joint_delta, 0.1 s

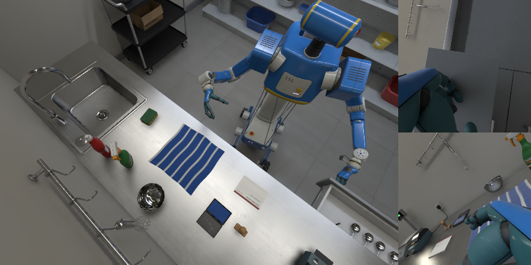R joints -11 25 36 125 96 -65 42, 442 -314 1041, 28 95 -11, 96 -29 0, 96, tips 15 -12 123, 21 106 124, 4 106 125. L joints -25 38 17 101 104 -25 -104, 466 494 782, 69 27 -67, -66 62 -42, 24, tips 16 -19 107, 17 -72 107, 7 -44 74. Torso joints 575. Base. Camera 1007 -168 1951, -38 -18 -90, -44 90 1

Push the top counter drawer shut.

R501501500499500500501500 L569540434466443548580502t500501500i499496502m500500499 T499 B500500500
